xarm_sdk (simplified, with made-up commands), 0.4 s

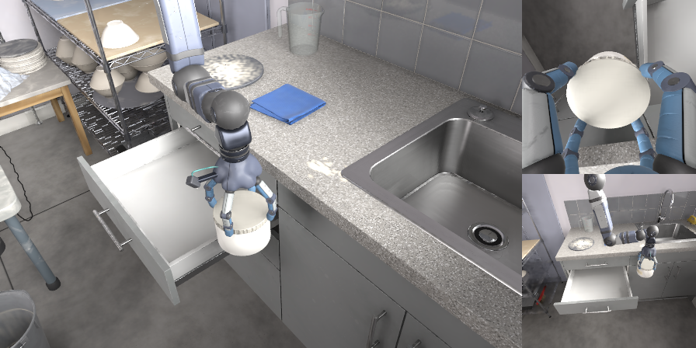R 30 -320 884, 0 0 -100, 63 77 0, 119, tips 0 -69 147, 67 0 147, 1 66 146, -66 -1 147. Base. Camera -130 -999 1555, 23 74 -64, 94 -34 -5
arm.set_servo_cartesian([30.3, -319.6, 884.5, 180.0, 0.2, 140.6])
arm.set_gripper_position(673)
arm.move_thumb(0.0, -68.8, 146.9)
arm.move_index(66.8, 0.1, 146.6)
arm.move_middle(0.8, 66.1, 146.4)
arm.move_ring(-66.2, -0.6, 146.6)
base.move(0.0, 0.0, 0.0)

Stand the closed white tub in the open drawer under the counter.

arm.set_servo_cartesian([-12.5, -205.8, 861.4, 179.9, -0.1, 131.1])
arm.set_gripper_position(589)
arm.move_thumb(0.0, -36.4, 144.9)
arm.move_index(15.8, -0.7, 137.6)
arm.move_middle(0.7, 15.2, 137.4)
arm.move_ring(-16.4, -0.3, 137.9)
base.move(0.0, -0.2, 0.0)
